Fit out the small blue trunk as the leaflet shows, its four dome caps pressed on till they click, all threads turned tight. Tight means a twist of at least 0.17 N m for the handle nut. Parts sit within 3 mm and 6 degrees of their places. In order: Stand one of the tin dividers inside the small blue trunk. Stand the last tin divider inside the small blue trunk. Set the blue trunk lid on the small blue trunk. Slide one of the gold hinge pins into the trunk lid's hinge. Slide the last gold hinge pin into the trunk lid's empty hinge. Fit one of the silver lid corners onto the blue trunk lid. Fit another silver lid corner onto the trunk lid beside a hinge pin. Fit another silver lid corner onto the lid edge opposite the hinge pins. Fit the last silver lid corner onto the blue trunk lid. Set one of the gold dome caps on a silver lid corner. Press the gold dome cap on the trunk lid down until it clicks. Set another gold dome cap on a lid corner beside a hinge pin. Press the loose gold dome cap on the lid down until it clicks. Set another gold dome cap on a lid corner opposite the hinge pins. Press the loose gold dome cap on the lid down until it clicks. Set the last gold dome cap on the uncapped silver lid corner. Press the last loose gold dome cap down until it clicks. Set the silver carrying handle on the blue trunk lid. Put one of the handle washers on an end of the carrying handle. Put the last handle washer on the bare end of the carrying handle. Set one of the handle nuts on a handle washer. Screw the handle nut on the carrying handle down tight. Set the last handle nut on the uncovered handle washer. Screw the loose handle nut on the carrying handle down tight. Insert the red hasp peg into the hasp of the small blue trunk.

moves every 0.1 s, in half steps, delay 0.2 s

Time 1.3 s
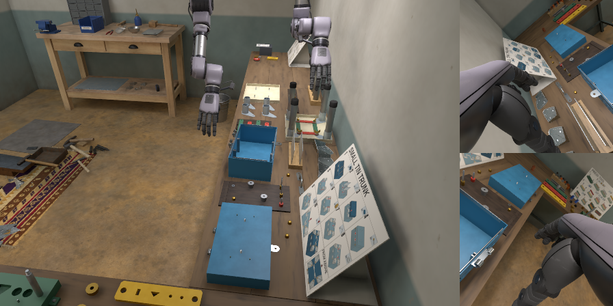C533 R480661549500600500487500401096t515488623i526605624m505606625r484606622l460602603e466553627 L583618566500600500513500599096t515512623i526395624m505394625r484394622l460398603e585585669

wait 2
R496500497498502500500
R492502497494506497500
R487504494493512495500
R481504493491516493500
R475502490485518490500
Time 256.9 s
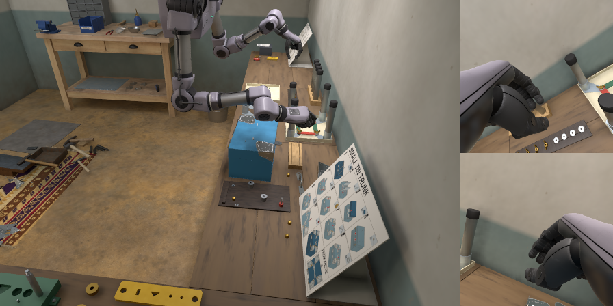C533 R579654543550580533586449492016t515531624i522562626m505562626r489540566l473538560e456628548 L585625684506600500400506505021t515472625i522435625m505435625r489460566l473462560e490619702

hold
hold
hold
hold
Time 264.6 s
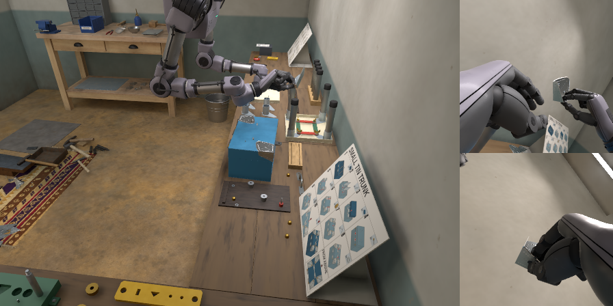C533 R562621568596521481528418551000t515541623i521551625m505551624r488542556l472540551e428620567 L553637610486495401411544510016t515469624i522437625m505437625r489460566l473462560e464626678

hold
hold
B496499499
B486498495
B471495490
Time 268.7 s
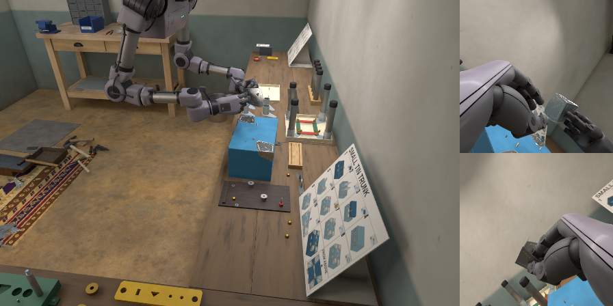C533 R513632566562499578577483439000t515541623i521551625m505551624r488543556l472541550e385621555 L516641603478495403412544518016t515469624i522437625m505437625r489460566l473462560e435627677

R489504505547486518500 L502504500
R491506504547486518500 L502504498
R491506506549486518500 L502502498
R489506507550484520500 L502502498
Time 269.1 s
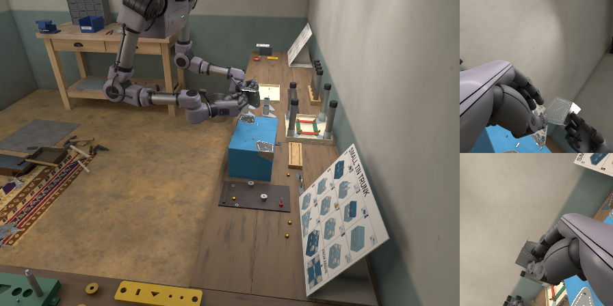C533 R510632567555478581584515447000t515541623i521551625m505551624r488543556l472541550e385621554 L517641603478495403412544518016t515469624i522437625m505437625r489460566l473462560e436627677

R491508506548484520500 L502502500
R491508506543486519500 L502502500
R495504503527492510500
R498500500509496504500
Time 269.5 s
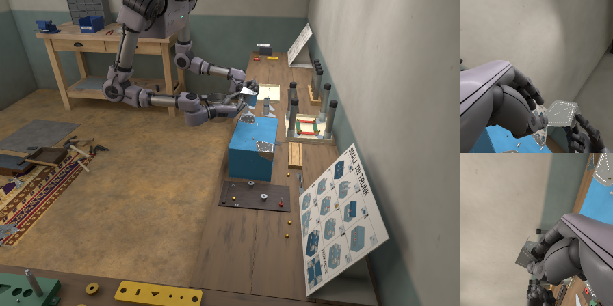C533 R508633568551457574584543467000t515541623i521551625m505551624r488543556l472541550e384620554 L517642602478495403412544518016t515469624i522437625m505437625r489460566l473462560e436627676

R500500500
hold
L500500500
hold
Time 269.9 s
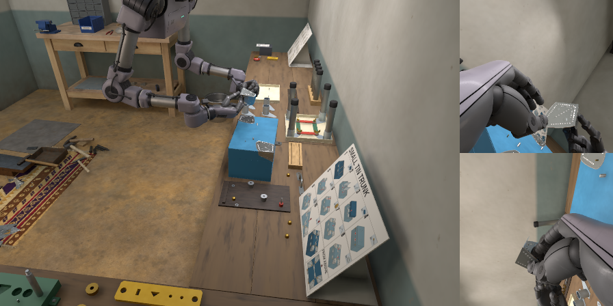C533 R507633568551453572583549474000t515541623i521551625m505551624r488543556l472541550e384620553 L517642602478495403412544518016t515469624i522437625m505437625r489460566l473462560e436627676

R502500500
hold
R502498502
hold
R500500500
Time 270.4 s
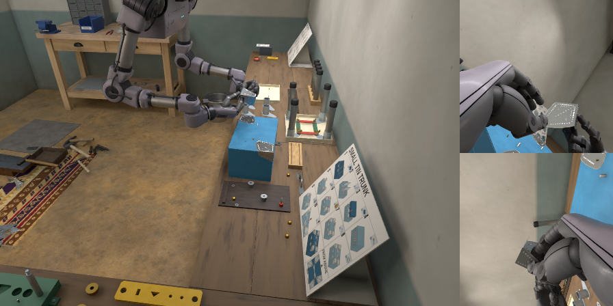C533 R507633568550453572583548473000t515541623i521551625m505551624r488543556l472541550e385621554 L517642602478495403412544518016t515469624i522437625m505437625r489460566l473462560e436627676

hold
R498502502511498504500
R495506505531492511500 L502500500
R494508508545486518500 L502502500
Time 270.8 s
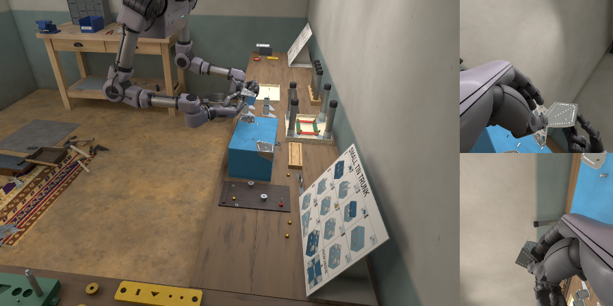C533 R507633569550452572583549474000t515541623i521551625m505551624r488543556l472541550e385621554 L517642602478495403412544518016t515469624i522437625m505437625r489460566l473462560e436627676

R494508510548484520500 L502502498
R494510510548484520500
R494510510548484520500
R494510512548482520500 L500500498
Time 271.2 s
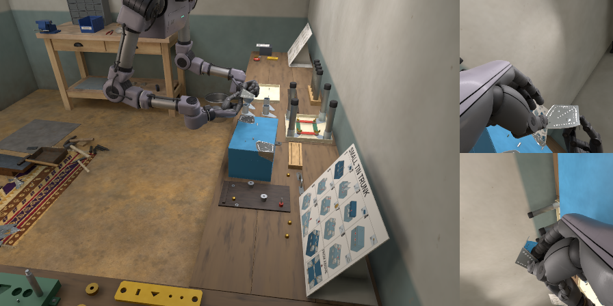C533 R506634570551438559577564500000t515541623i521551625m505551624r488543556l472541550e385621554 L518642602478495403412544518016t515469624i522437625m505437625r489460566l473462560e437627676

R496510511548482520500
R496510511546484520500
R496510511546484520500 L500498500
R497510513548482520500
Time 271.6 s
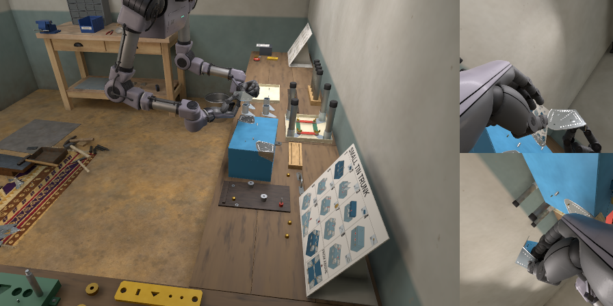C533 R505636571556428540564569534000t515541623i521551625m505551624r488543556l472541550e386621555 L518642602478495403412544518016t515469624i522437625m505437625r489460566l473462560e437627676

R498510511545482518500 L500498500
R498510511545480518500 L498496500
R499510513545480518500t504526487i498481490
R499510513548480520500 L498498500
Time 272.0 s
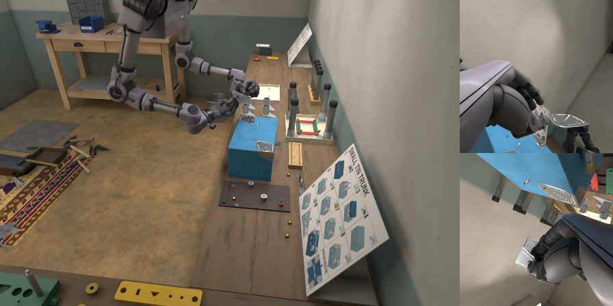C533 R505638573563425522548559565000t515541623i521551625m505551624r488543556l472541550e388622557 L517642602478495403412544518016t515469624i522437625m505437625r489460566l473462560e436627676

R501510512545480518500 L498496500
R501508512545480518500 L498496500
R501508512547480518500 L498496500
R501510512547480518500 L496494501
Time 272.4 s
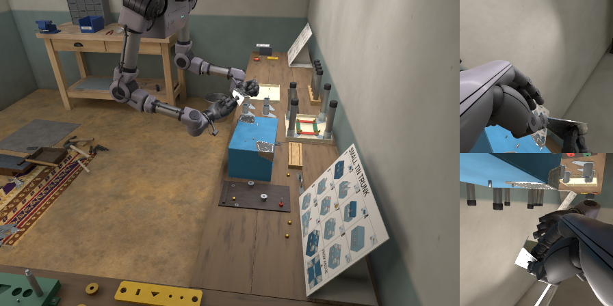C533 R505641575572431506529538588000t515541623i521551625m505551624r488543556l472541550e391623558 L517641602478495403412544518016t515469624i522437625m505437625r489460566l473462560e436627676

R500508510547478516500 L496494501
R502506510547478516500 L498494500
R502506508545478517500 L498494500
R502506508546476514500 L496494501
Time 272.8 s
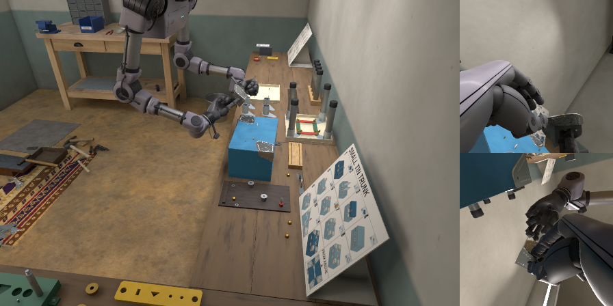C533 R505643577580441495511506599000t515541623i521551625m505551624r488543556l472541550e394624560 L516640602478495403412544518016t515469624i522437625m505437625r489460566l473462560e435627676

R502504508546478514500 L494494501
R501504506546478512500 L496494501
R501504506546476512500 L497496503
R503502503539478510500 L496494501
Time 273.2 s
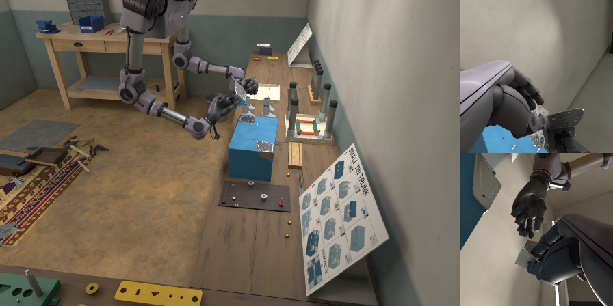C533 R506644579588454490495471596000t515541623i521551625m505551624r488543556l472541550e398625560 L515638602478495403412544518016t515469624i522437625m505437625r489460566l473462560e433626677

R503502503532484507500 L496494501
R500502502522490505500 L498496500
hold
hold
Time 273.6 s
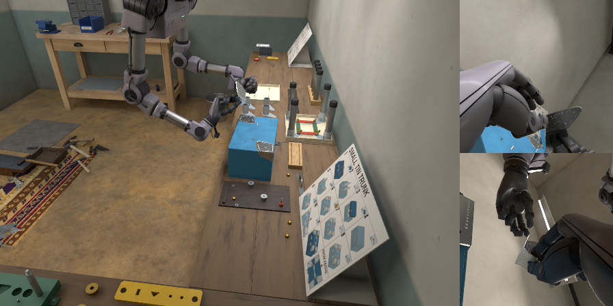C533 R507645580592462492485446583000t515541623i521551625m505551624r488543556l472541550e401626561 L515637602478495403412544518016t515469624i522437625m505437625r489460566l473462560e432626677

L500500500
hold
hold
L498494484504500501500
L495490470508502500500
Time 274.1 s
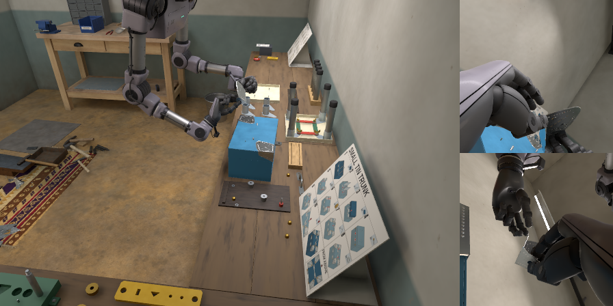C533 R507645580593463492485444581000t515541623i521551625m505551624r488543556l472541550e401626561 L515637602478495403412544518016t515469624i522437625m505437625r489460566l473462560e432626677

L494492466
L495496470
L494498473
L494500475
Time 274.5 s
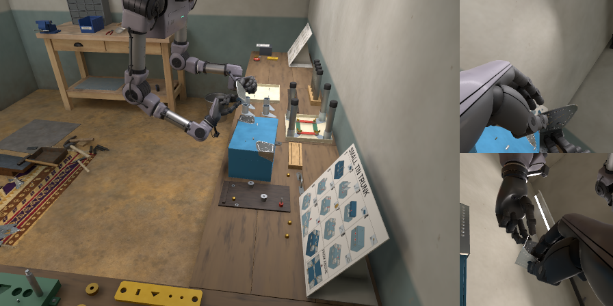C533 R507645580593463492485444581000t515541623i521551625m505551624r488543556l472541550e401626561 L514636596477499403412544520016t515469624i522437625m505437625r489460566l473462560e430627670

L496500484
hold
hold
hold
